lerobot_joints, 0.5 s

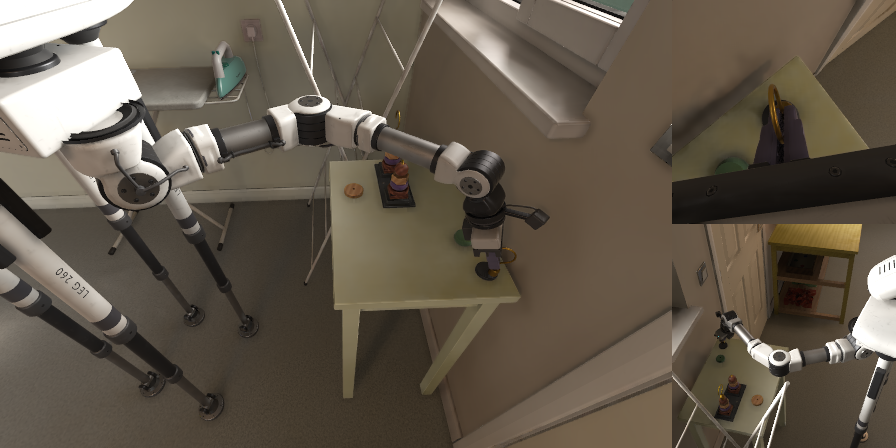R joints -51 90 90 76 97 66 -17, 929 121 50, 41 -7 -91, -16 -99 0, 3. Torso joints 575. Base. Camera 707 -333 580, -18 66 -73, 97 25 -2
{"j1.pos": -50.7, "j2.pos": 89.5, "j3.pos": 89.7, "j4.pos": 75.6, "j5.pos": 97.4, "j6.pos": 66.4, "j7.pos": -17.2, "grip.pos": 3, "t1.pos": 575.3, "forward.pos": 0.0, "left.pos": 0.0, "turn_left.pos": 0.0}

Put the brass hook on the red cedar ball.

{"j1.pos": -63.0, "j2.pos": 93.4, "j3.pos": 85.8, "j4.pos": 87.5, "j5.pos": 92.9, "j6.pos": 70.7, "j7.pos": -14.6, "grip.pos": 0, "t1.pos": 575.3, "forward.pos": -0.1, "left.pos": 0.0, "turn_left.pos": 0.0}
